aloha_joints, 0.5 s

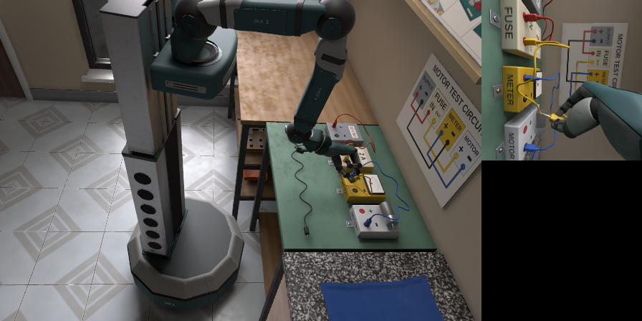R joints 4 73 114 -76 -53, 590 -59 932, 57 -53 -62, 78 58 22, 0, tips 15 35 124, 16 56 125, 7 45 63. Torso joints 860. Base. Camera 303 -863 1762, -7 68 -73, 98 19 8
[0.078, 1.279, 1.991, -1.327, -0.932, 0.00, 0.015, 0.035, 0.124, 0.016, 0.056, 0.125, 0.007, 0.045, 0.063, 0.860, 0.000, 0.000, 0.000]

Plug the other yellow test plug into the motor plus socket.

[0.137, 1.483, 1.684, -1.314, -1.261, 0.00, 0.018, 0.064, 0.111, 0.022, 0.029, 0.111, 0.007, 0.045, 0.063, 0.860, 0.000, 0.000, 0.000]
